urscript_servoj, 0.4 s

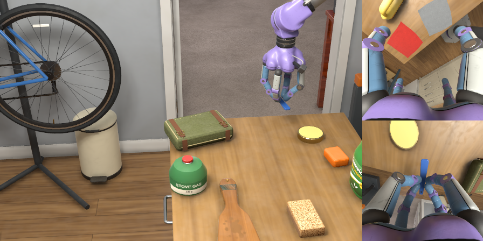R joints -40 129 86 148 -60 45, 548 -593 105, 2 0 -100, 84 -54 1, 14, tips 0 -17 176, 18 5 176, 3 17 176, -17 -6 176. L joints -4 134 120 -74 78 -89, 444 405 285, 0 0 -100, 0 -100 0, 195, tips 0 110 179, 110 0 179, 0 -110 179, -110 0 179. Camera 1023 828 885, -8 -86 -51, -99 12 -3
servoj([-0.6994, 2.2552, 1.4994, 2.5899, -1.0553, 0.7801]) # right
rq_move(236) # right
set_thumb([0.000, -0.017, 0.176]) # right
set_index([0.018, 0.005, 0.176]) # right
set_middle([0.003, 0.017, 0.176]) # right
set_ring([-0.017, -0.006, 0.176]) # right
servoj([-0.0690, 2.3392, 2.0863, -1.2857, 1.3666, -1.5602]) # left
rq_move(0) # left
set_thumb([0.000, 0.110, 0.179]) # left
set_index([0.110, 0.000, 0.179]) # left
set_middle([0.000, -0.110, 0.179]) # left
set_ring([-0.110, 0.000, 0.179]) # left

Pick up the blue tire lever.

servoj([-0.6242, 2.1593, 1.5033, 2.5027, -1.0952, 0.8118]) # right
rq_move(254) # right
set_thumb([0.000, -0.012, 0.173]) # right
set_index([0.007, 0.000, 0.171]) # right
set_middle([0.000, 0.006, 0.170]) # right
set_ring([-0.006, 0.000, 0.170]) # right
servoj([-0.0692, 2.3411, 2.0867, -1.2846, 1.3657, -1.5599]) # left
